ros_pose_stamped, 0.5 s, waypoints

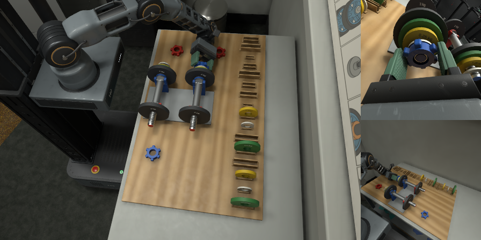R 509 120 95, -3 -100 0, -78 3 63, 57. Base. Camera 575 -585 1006, -12 45 -89, 99 12 -7
pose: {position: {x: 0.5089, y: 0.1203, z: 0.0949}, orientation: {x: 0.633, y: -0.315, z: 0.294, w: 0.643}}
gripper: {position: 0.0571}
base: {forward: 0.0000, left: 0.0000, turn_left: 0.000}

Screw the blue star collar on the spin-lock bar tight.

pose: {position: {x: 0.5093, y: 0.1189, z: 0.0959}, orientation: {x: 0.389, y: -0.594, z: 0.577, w: 0.404}}
gripper: {position: 0.0474}
